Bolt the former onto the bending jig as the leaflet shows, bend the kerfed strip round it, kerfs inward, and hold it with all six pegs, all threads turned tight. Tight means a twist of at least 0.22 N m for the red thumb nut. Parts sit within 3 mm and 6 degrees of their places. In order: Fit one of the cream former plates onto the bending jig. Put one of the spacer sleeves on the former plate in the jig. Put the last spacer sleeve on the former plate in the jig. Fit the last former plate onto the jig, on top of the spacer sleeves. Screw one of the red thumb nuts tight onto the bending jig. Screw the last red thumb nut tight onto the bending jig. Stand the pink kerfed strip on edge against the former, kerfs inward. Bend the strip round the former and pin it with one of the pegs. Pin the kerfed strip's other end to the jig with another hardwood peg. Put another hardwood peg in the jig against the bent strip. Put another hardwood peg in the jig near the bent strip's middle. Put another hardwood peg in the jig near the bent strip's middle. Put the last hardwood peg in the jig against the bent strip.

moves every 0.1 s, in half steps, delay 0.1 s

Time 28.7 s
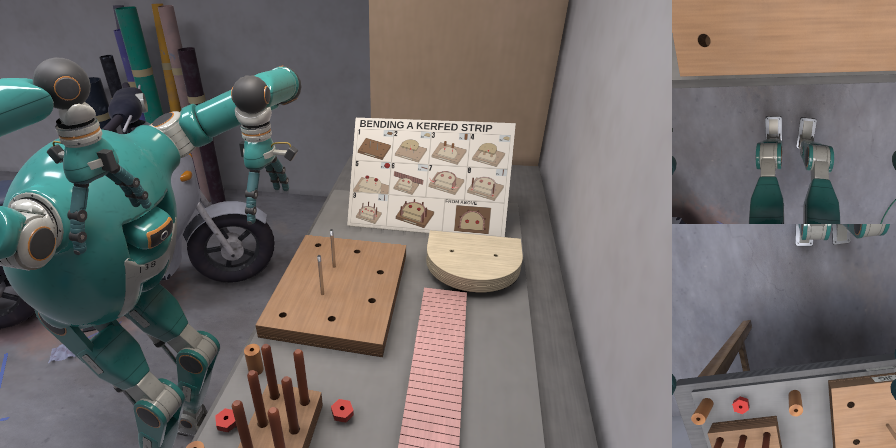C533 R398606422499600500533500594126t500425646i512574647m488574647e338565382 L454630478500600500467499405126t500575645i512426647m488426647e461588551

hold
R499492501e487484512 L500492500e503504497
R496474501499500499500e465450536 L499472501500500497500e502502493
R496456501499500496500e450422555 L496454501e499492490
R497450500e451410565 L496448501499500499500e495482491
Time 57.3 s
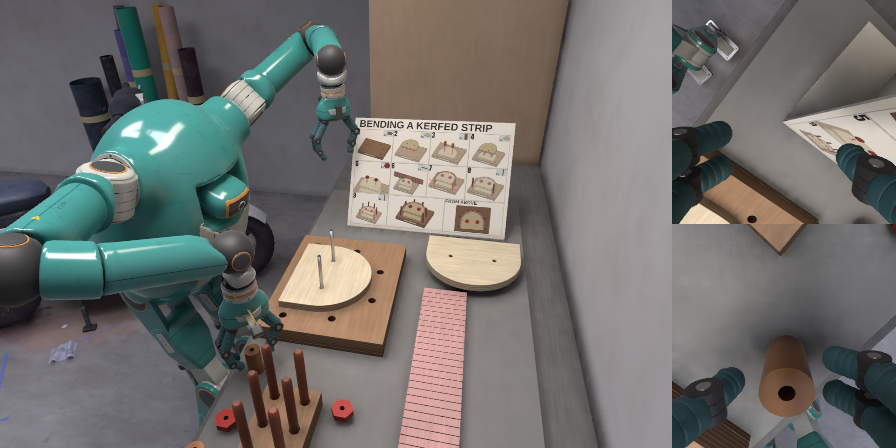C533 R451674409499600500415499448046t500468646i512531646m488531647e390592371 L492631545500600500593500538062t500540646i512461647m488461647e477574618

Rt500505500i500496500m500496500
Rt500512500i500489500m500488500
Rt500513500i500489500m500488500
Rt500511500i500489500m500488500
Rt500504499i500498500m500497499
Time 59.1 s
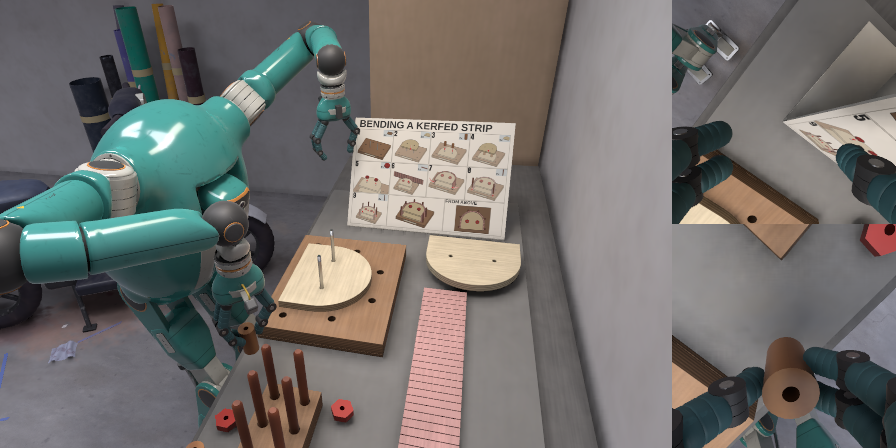C533 R451657409499600499415499448020t500482645i512519646m488519646e387587372 L492631545500600500593500538062t500540646i512461647m488461647e477574618

R511400520e512466510
R523414539e538470511
R536440562
R546462581
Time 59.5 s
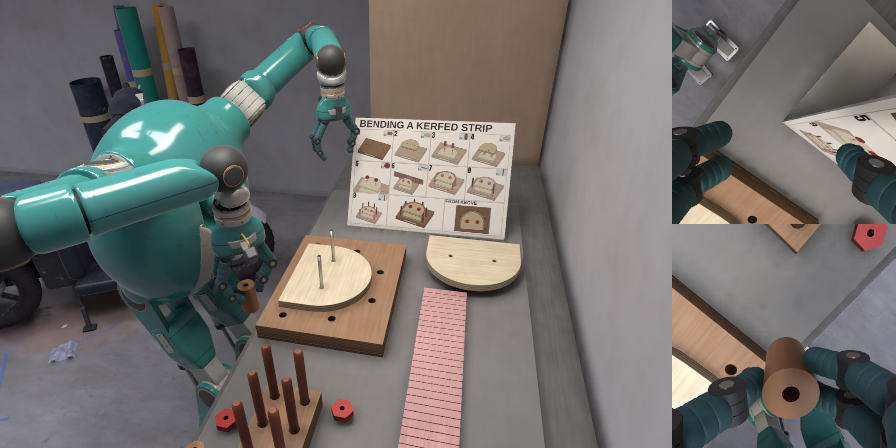C533 R454637415499600499414499448020t500482645i512519646m488519646e390580374 L492631545500600500593500538062t500540646i512461647m488461647e477575618

R551484592
R554496595
R555500596
R555500596e600488554
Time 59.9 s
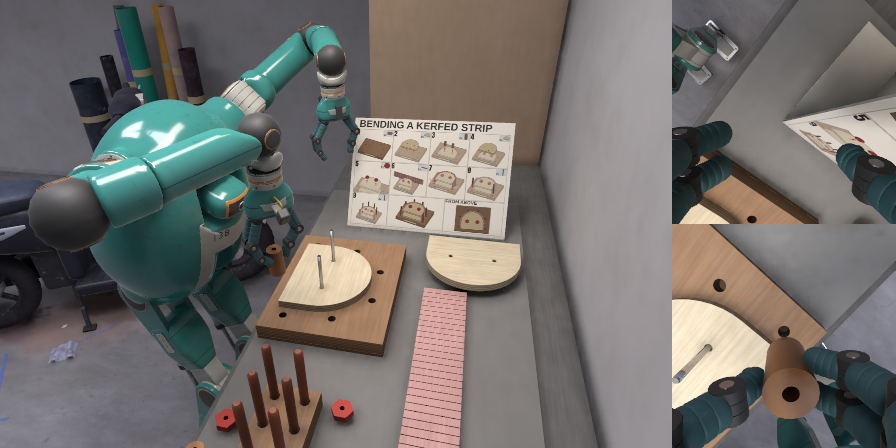C533 R466633435499600498414498448020t500482645i512519646m488519646e411577380 L492631545500600500593500538062t500540646i512461647m488461647e477575618

R555500596e596488564
R554500595e589492568
R554500595e581490574
R553504593
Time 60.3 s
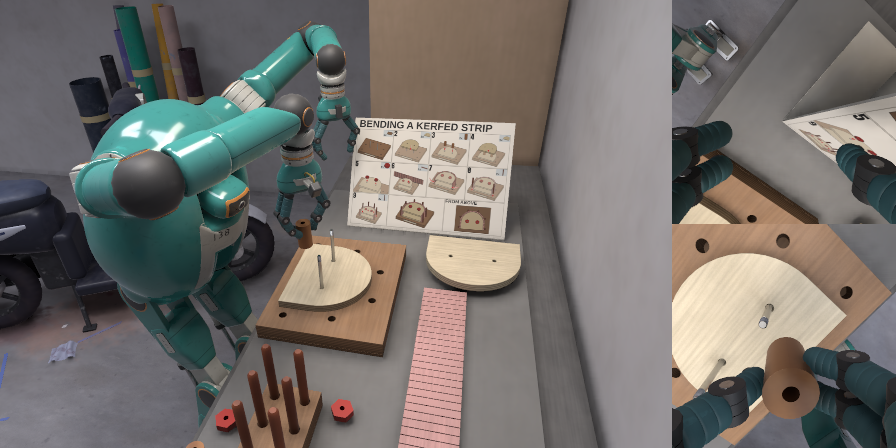C533 R478633457499600498414498448020t500482645i512519646m488519646e433575393 L492631545500600500593500538062t500540646i512461647m488461647e477574618

R550500588
R542502576
R527514549
R515524524
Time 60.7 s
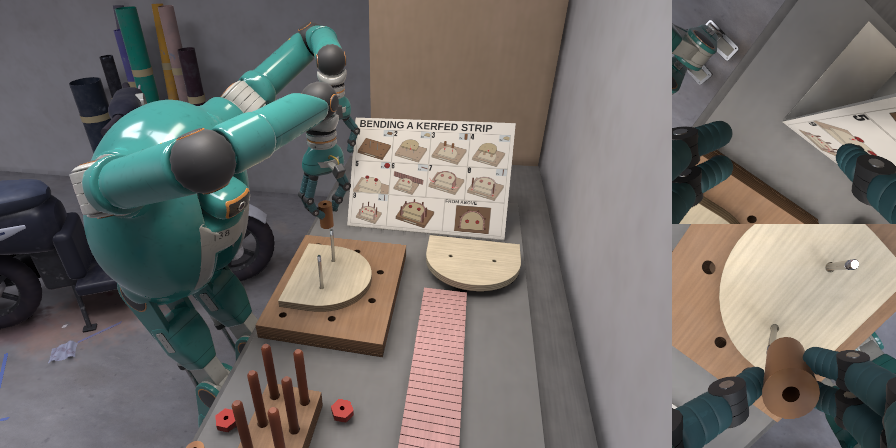C533 R487634475499600498414498448020t500482645i512519646m488519646e447574410 L492631545500600500593500538062t500540646i512461647m488461647e477575618

R505518509
R501506501
hold
hold
hold
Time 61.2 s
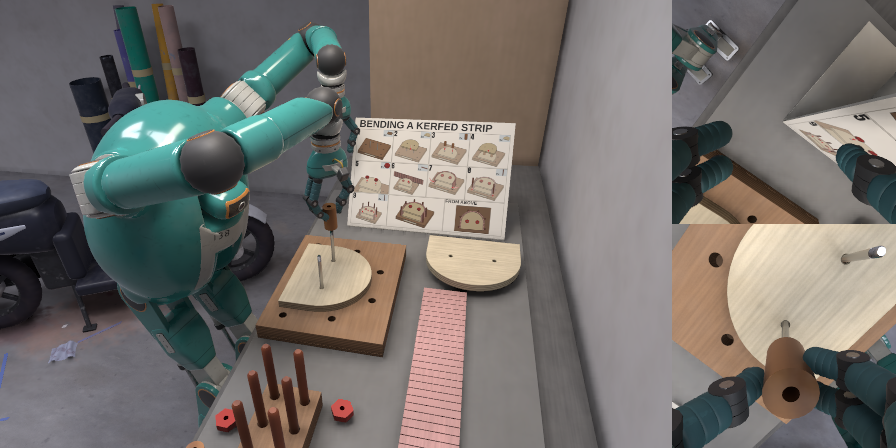C533 R488637477499600499414499448020t500482645i512519646m488519646e450576413 L492631545500600500593500538062t500540646i512461647m488461647e477575618

R500502500497500500500
R501504501496500501500
R501504501497500503500
R501504501497500503500
R501506501496500501500
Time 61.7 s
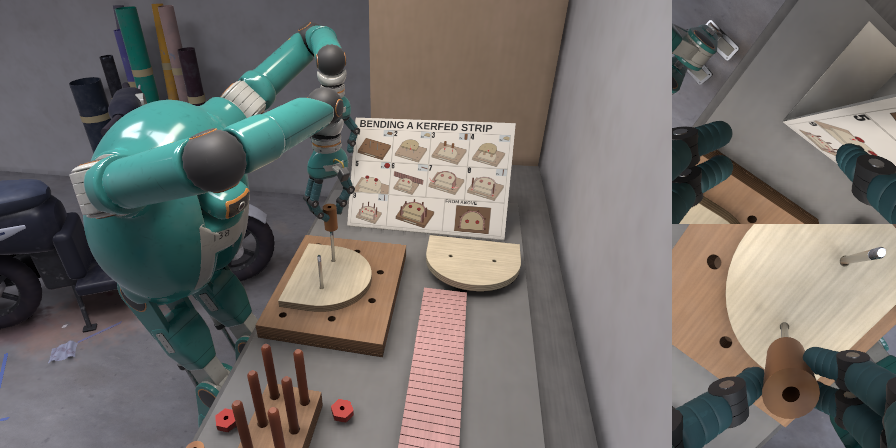C533 R489638477498600497414497448020t500482645i512519646m488519646e450576414 L492631545500600500593500538062t500540646i512461647m488461647e477575618

R501506501
R500506500499500501500
R501508499
R501510499
